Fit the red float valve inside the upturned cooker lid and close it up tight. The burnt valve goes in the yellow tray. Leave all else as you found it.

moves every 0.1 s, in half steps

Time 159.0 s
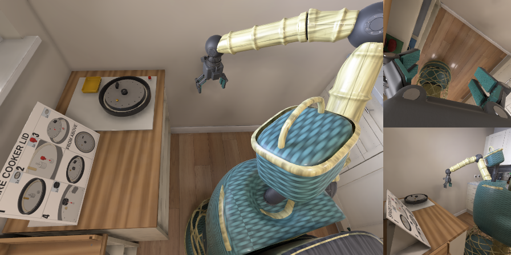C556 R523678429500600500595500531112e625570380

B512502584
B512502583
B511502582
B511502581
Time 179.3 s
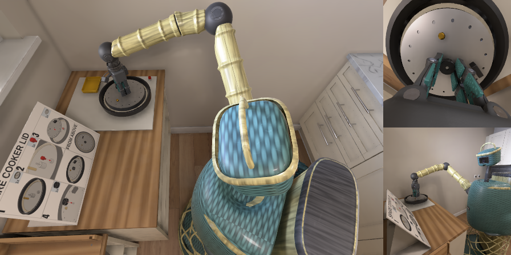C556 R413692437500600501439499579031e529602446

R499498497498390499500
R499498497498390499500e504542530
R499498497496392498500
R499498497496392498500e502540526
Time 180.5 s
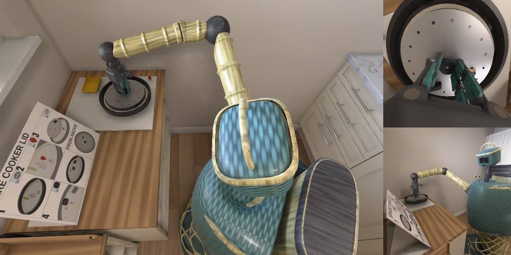C556 R413692437500600500449500414031e531620458

hold
R499498497501504498513
R499498497501510498500
R501498498500532500500
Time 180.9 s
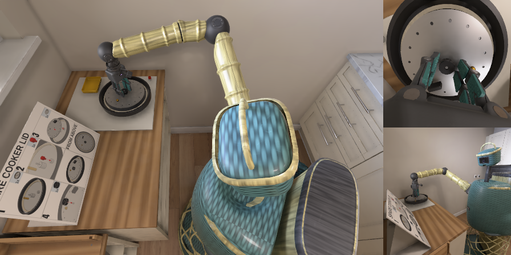C556 R413692436500600500444501417044e530620457

R501500498500556500500e501488494
R501498498500580500500
R499500497500596500500e499476486
R500498500500604500500
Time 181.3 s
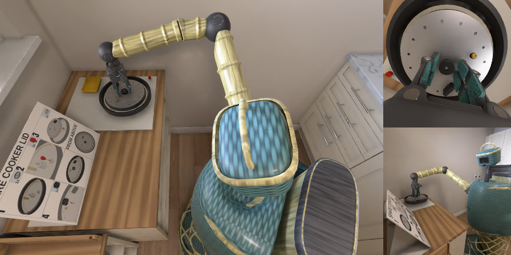C556 R413692436500600500406500465044e530615455

R500500500500606500500e498470483
R500500500503608499500
R499500497503610499500e495464477
R501498498500610500500
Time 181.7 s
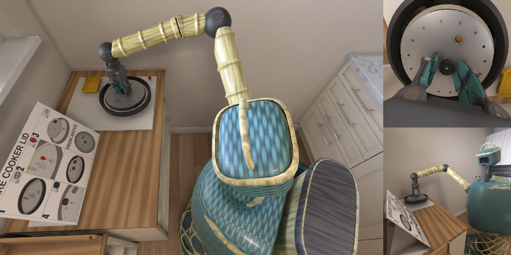C556 R413692436500600500410500544044e529608451

R500498500500610500500
R500498500500610500500e493460467
R499498497502610501500e493462467
R501498498502612501500
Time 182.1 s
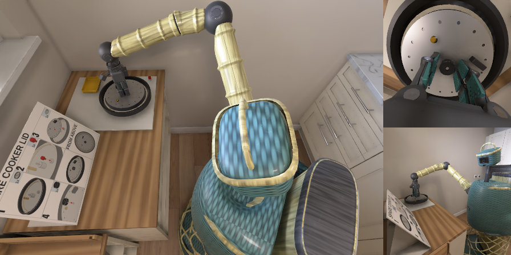C556 R413692436500600500472500596044e528600444

R500498500501612498500e486456458
R498498499501612498500
R500500500500610500500e483456452
R501500498502610501500
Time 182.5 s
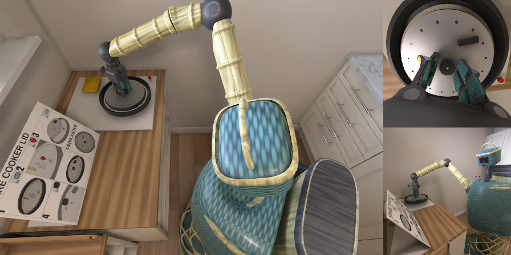C556 R413692436500600499552501585044e525590434

R501498498502610501500e479456443
R499498497500612500500
R500498500500612500500e472460435
R500500500501610498500
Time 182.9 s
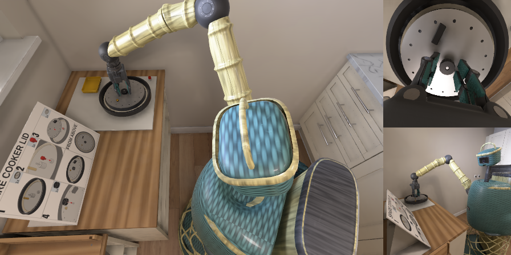C556 R413692436500600500596500529044e519581421

R500500500501610498500e467464427
R498498499502610501500
R500498500502608501500e463472425
R501498498500586500500
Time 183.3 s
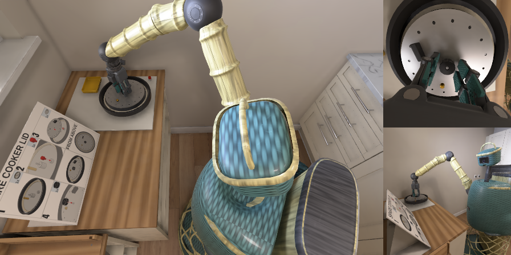C556 R413692436500600500582500443044e512574404

R501498498500558500460
R500500500500528500460
R500500500500504500460
R500500500500474500490
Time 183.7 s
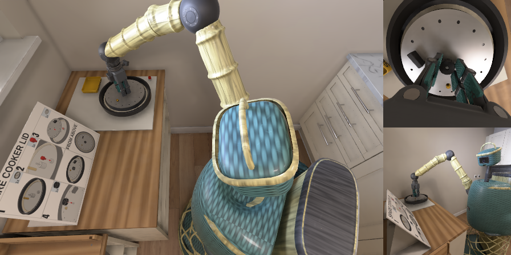C556 R413692436500600500571500429031e509572399

R500500500500448500490e522512539
R500500500500422500490
R500500500500402500500e536526572
R500500500500392500500
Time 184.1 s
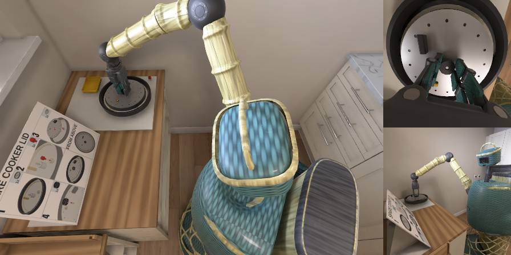C556 R413692436500600501599500486031e515576410

R500500500498390499500e536536581
R498500499498390499500
R498500499498390499500e529544573
R498500499498390499500
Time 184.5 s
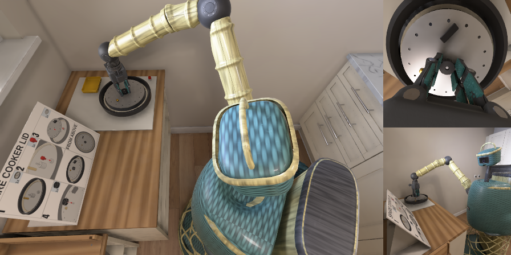C556 R413692436500600500578500563031e522584425

R498500499498390499500e525548564
R498500499498390499500
R498500499498392499500e519548553
R499500497497390501500
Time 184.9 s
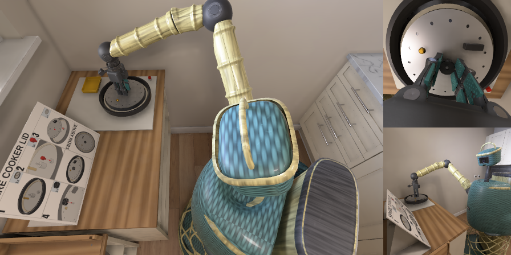C556 R413692436500600500507500600031e526593438

R499500497497390501500e515548547
R499500497498390499500
R499500497498390499500e510548540
R499500497498390499500
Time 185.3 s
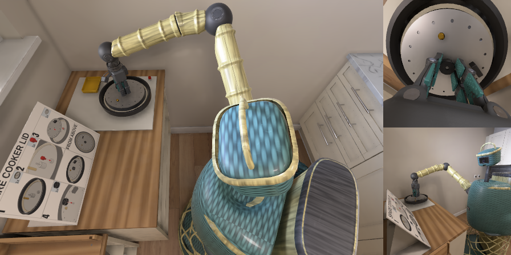C556 R413692437500600501432499573031e529603446

R499500497496390498500
R499500497496390498500e503544531
R499500497498390499500
R499500497498390499500
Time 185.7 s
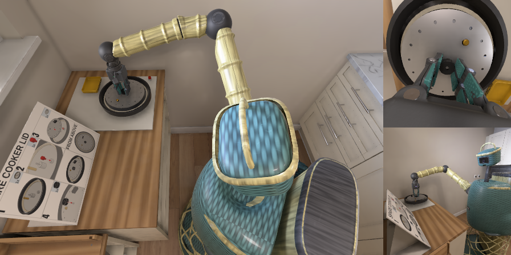C556 R413692437499600500400499500031e530611453

R499500497499390497500e497536521
R499500497499392497500
R501500498499394497500e498532517
R501500498498410499500
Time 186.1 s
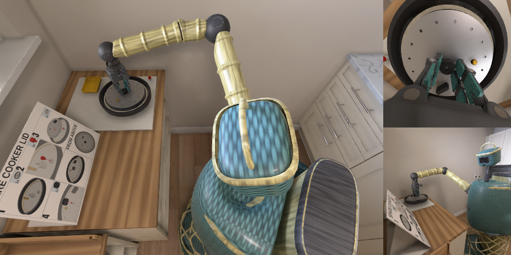C556 R413692437500600500430501429031e530618457

R501500498500436500500
R499496497500462500500
R499492497
hold
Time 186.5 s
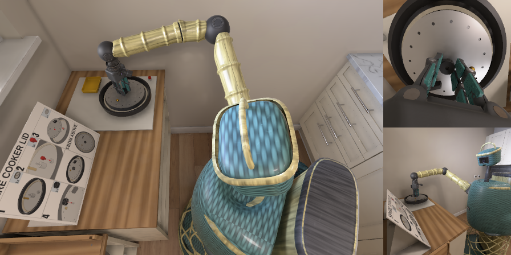C556 R413691436500600500449500414031e530620458

R500496500500500500500
hold
hold
R501494498
R501488498
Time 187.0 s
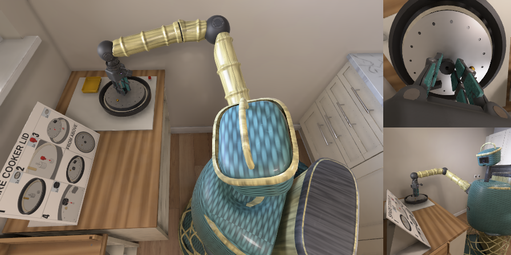C556 R413690437500600500449500414031e530620458

R501482498
R502480496500504500500e503498499
R510476485500520500500e510492499
R520474472500542500500e517478493
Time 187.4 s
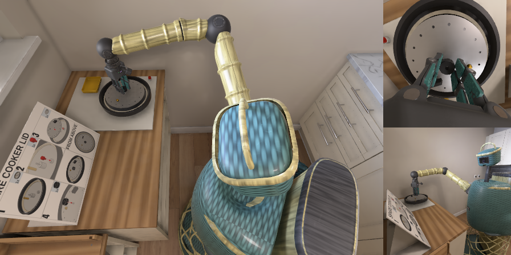C556 R414686435500600500443500418031e532618457

R536480451500564500500e526468489
R546492436500580500500e532464488
R553500431500588500500e535462485
R554498429500588500500e533458481
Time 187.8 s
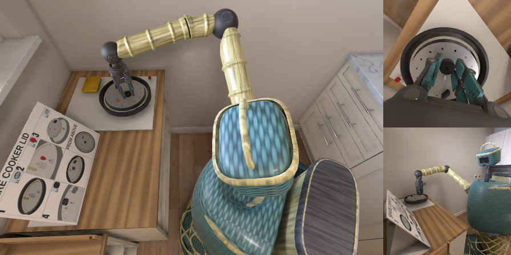C556 R422684425500600500412500452031e538611455

R554498429499588497500e529458480
R554498427499590497500e528452474
R553502428500590500500e527452471
R552510430500590500500e524452468
